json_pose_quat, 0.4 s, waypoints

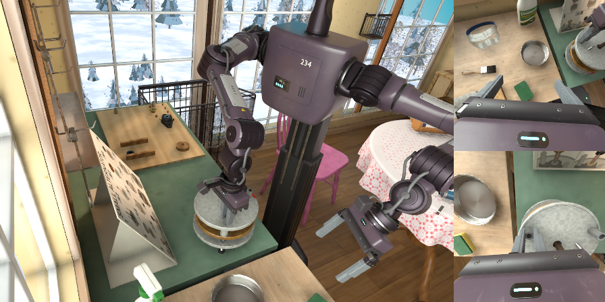R 514 101 155, 0 0 -100, -23 -97 0, 16. L 492 394 259, 44 -36 -83, -64 -77 0, 110. Base. Camera 1032 480 836, -64 -51 -57, -67 73 11
{"right": {"position": [0.514, 0.101, 0.155], "rotation": [0.001, -0.993, 0.117, 0.000], "gripper": 0.016}, "left": {"position": [0.492, 0.394, 0.259], "rotation": [0.099, 0.898, -0.325, 0.278], "gripper": 0.110}, "base": [0.000, 0.000, 0.000]}

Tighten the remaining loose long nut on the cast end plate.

{"right": {"position": [0.515, 0.100, 0.155], "rotation": [0.001, -0.834, 0.551, 0.000], "gripper": 0.000}, "left": {"rotation": [0.098, 0.899, -0.325, 0.278]}}
